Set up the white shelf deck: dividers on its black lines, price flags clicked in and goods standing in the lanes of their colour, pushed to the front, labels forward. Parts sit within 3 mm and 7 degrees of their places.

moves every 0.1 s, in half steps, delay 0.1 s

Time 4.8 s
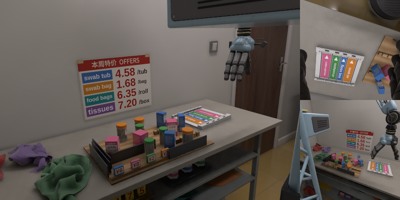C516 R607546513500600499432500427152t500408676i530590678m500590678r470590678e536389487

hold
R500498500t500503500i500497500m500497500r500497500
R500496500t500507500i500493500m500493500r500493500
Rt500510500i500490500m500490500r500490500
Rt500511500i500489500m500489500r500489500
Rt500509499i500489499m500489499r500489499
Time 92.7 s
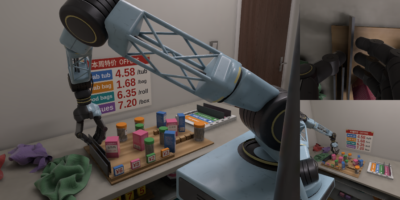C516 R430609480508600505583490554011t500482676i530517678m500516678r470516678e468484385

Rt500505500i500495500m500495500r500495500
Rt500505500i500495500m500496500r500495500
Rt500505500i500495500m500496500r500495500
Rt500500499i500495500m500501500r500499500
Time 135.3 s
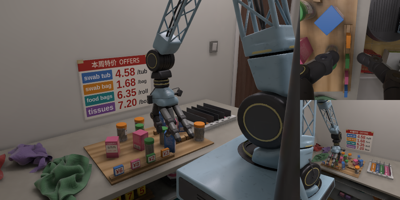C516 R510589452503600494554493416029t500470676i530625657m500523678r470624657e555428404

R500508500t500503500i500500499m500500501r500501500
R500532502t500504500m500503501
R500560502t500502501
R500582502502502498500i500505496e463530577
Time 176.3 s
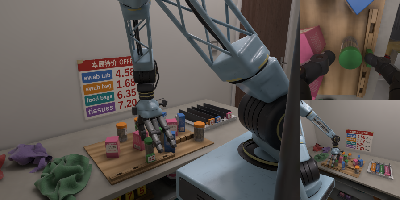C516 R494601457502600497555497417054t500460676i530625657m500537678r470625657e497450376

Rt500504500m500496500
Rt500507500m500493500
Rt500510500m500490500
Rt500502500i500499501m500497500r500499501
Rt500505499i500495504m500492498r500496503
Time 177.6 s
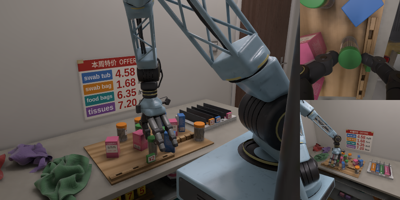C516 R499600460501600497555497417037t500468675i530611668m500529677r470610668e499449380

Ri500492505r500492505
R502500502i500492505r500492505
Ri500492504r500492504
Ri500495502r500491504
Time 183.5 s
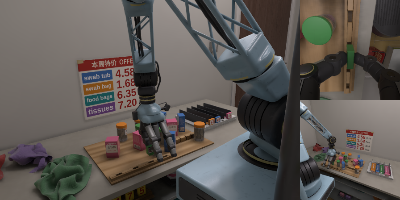C516 R498596445503600494552494415005t500485674i530605671m500513677r470608669e505445368

R575434572i500494503r500492505
R586460585r500492505e510492553
R588476586500498498500i500495502r500492504e489506558
R586488581e483512566
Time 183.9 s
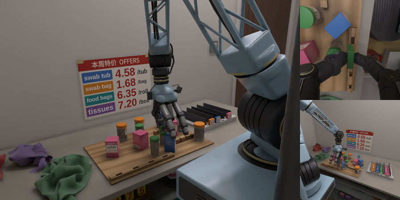C516 R515586461503600493553492416005t500485674i530599674m500513677r470599675e509442378

R579494577
R579498575500500498500i500498501r500497501
R577500574
R575500574
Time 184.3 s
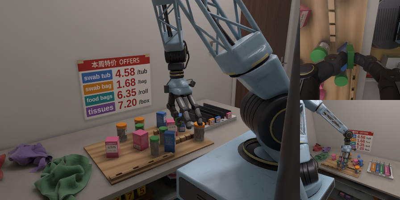C516 R531585477504600492554492416005t500485674i530595676m500513677r470595676e508444395

R577500574
R577500574
R577500574500500498500
R579500575
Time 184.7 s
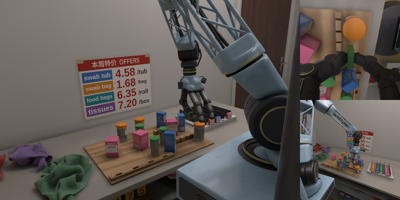C516 R547585493504600492553491416005t500485674i530595676m500513677r470594676e510447412

R581500577
R584500579500498500500
R586500583
R586502585
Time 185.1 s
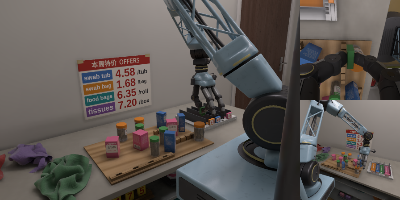C516 R565585510504599491554490417005t500485674i530595676m500513677r470594676e514453432

R588502584502500498500
R590506586
R593512588
R590520584500500500500e545554591
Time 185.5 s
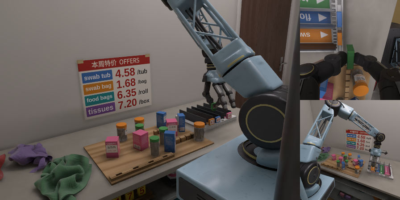C516 R584587528505599491554489417005t500485674i530595676m500513677r470594676e523462452

R579530577
R557536558
R534540532
R514530513
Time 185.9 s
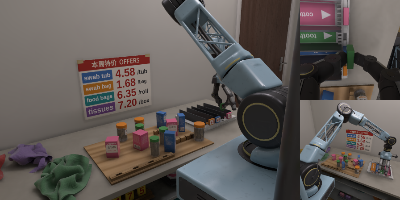C516 R597594541505599490554489417005t500485674i530595676m500513677r470594676e531473467

hold
hold
hold
hold
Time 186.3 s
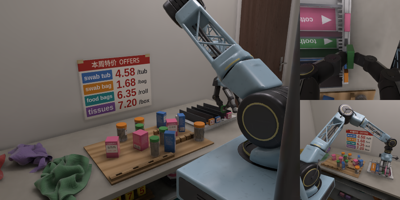C516 R598596541505599491554489417005t500485674i530595676m500513677r470594676e531473467

R498520502502498500500
R498540502504498500500
R498552502
R498550500504500502500
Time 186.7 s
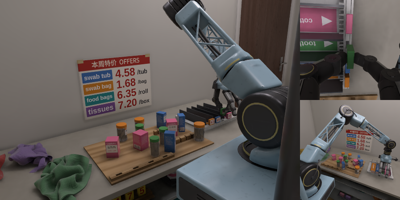C516 R597603542505600492555491417005t500485674i530595676m500513677r470594676e531476469

R498540500
R500526500
R500514500
hold
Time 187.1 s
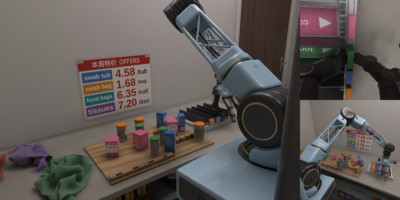C516 R597609542505600494555492417005t500485674i530595676m500513677r470594676e531478471

R500500500
hold
R500500500
R500510500
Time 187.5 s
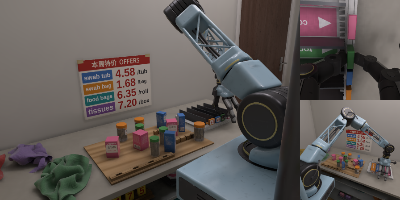C516 R597609542505600494555492417005t500485674i530595676m500513677r470594676e531478471

R500522500
R500530500
R498536500
R498524498
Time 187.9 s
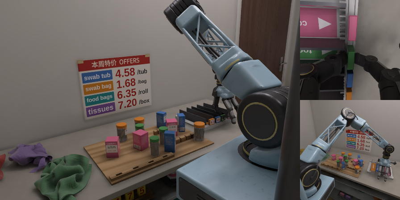C516 R597611542505600494555493417004t500487673i530595676m500514676r470594676e532479472

R500512498498500500500
R500500498
R500492498
R500492498
